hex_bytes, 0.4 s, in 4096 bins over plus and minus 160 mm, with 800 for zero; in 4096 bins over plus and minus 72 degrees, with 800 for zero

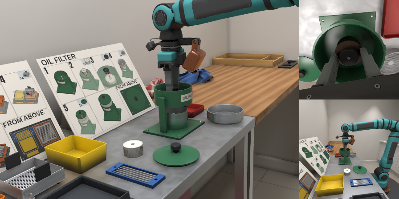R 59 259 1046, 0 100 0, 46 0 89, 43. Camera 401, -2 27 96, 100 6 0

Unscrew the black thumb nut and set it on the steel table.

8008018008007FE7ACFF9
